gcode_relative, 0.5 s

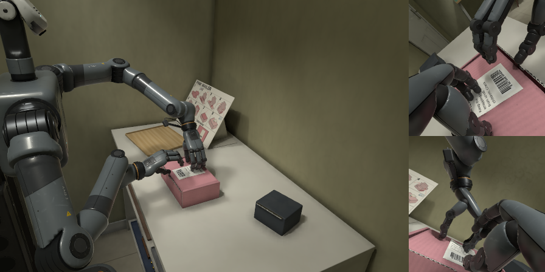R 472 -56 121, 75 23 -62, 64 -3 77, 42, tips 17 18 123, 26 76 125, 6 76 124, -15 76 121. L 564 -22 92, 1 4 -100, -5 100 4, 50, tips 17 -14 124, 27 -82 124, 6 -79 124, -16 -80 121. Base. Camera 181 -947 681, 39 82 -42, 91 -42 3

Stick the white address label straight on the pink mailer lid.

T1 G91 G1 X-7.7 Y-14.5 Z3.5 A-0.2 B0.0 C0.8 S53.2
T1 M100 (thumb) 0.0 -7.7 0.0
T1 M100 (index) 0.6 7.7 0.2
T1 M100 (middle) 0.0 7.4 0.0
T1 M100 (ring) -0.6 7.6 0.2
T2 G91 G1 X0.0 Y0.0 Z0.0 A0.0 B0.0 C0.0 S51.8
T2 M100 (index) 0.0 2.0 0.9
T2 M100 (middle) 0.0 -0.9 -0.3
